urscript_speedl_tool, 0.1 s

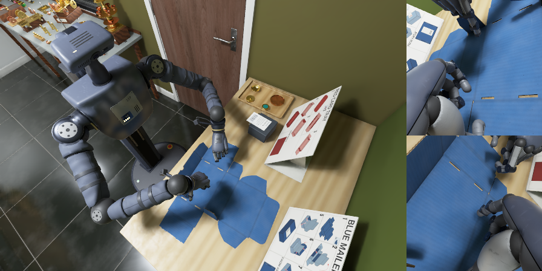R -103 872 268, 1 98 -22, 58 17 80, 72, tips 15 -13 123, 16 105 124, 6 44 74, -10 40 66, -21 39 60. L -10 897 443, 5 99 -11, 4 10 99, 26, tips 16 -18 107, 16 -75 107, 6 -44 74, -10 -40 65, -21 -39 59. Base. Camera 969, -8 84 53, 100 9 0

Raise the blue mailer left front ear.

speedl(in_tool([0.040, 0.077, 0.144, 0.00, -0.01, -0.05]), a=5) # right
rq_move(64) # right
set_thumb([0.010, 0.000, -0.001]) # right
set_index([0.000, 0.000, 0.000]) # right
set_middle([0.000, 0.000, 0.000]) # right
set_ring([0.000, 0.000, 0.000]) # right
set_little([0.000, 0.000, 0.000]) # right
speedl(in_tool([-0.009, 0.097, -0.002, 0.20, -0.04, -0.63]), a=5) # left
rq_move(177) # left
set_thumb([0.000, 0.000, 0.000]) # left
set_index([0.000, 0.000, 0.000]) # left
set_middle([0.000, 0.000, 0.000]) # left
set_ring([0.000, 0.000, 0.000]) # left
set_little([0.000, 0.000, 0.000]) # left
set_base([0.000, 0.000, 0.00])
